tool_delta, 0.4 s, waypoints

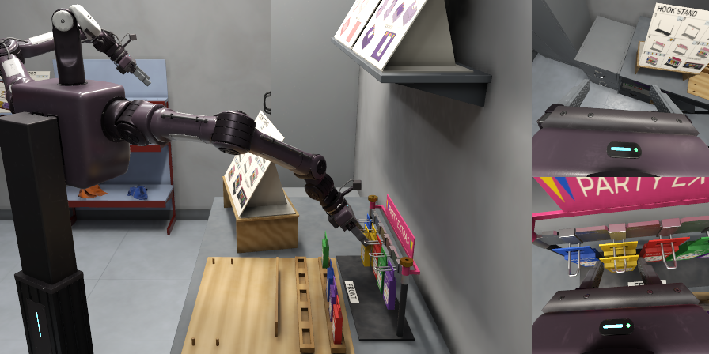R 285 678 1386, 65 76 0, 0 0 -100, 63. L -465 317 2031, 68 72 16, 23 0 -97, 110. Base. Camera 827, 0 33 94, 100 0 0

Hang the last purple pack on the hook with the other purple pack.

R508505448500499500511 L500500499 B500500500
